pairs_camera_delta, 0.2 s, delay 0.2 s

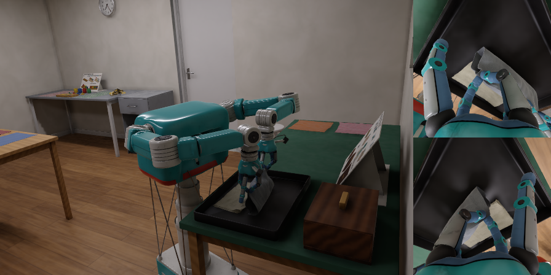R 161 194 1142, 8 95 29, -85 -8 51, 0, tips 0 0 119, 83 0 119, 0 10 120, -75 0 122. L 254 125 1326, 7 95 30, 86 9 -50, 0, tips 0 5 120, 76 0 122, 0 -6 120, -75 0 122. Base. Camera 635, -8 -95 -29

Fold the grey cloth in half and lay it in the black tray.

R: position x=+17 y=+18 z=-5 rotation rx=-0.6 ry=-0.5 rz=+0.2 thumb thumb_x=+0 thumb_y=+22 thumb_z=-21 index index_x=+1 index_y=+0 index_z=-2 middle middle_x=+0 middle_y=-33 middle_z=-32 ring ring_x=+0 ring_y=+0 ring_z=+0 | L: position x=+21 y=+17 z=-7 rotation rx=-0.1 ry=+0.0 rz=+0.0 thumb thumb_x=+0 thumb_y=-24 thumb_z=-21 index index_x=+1 index_y=+0 index_z=+0 middle middle_x=+0 middle_y=+34 middle_z=-35 ring ring_x=+0 ring_y=+0 ring_z=+0 | base forward=+0 left=+0 turn_left=+0.0
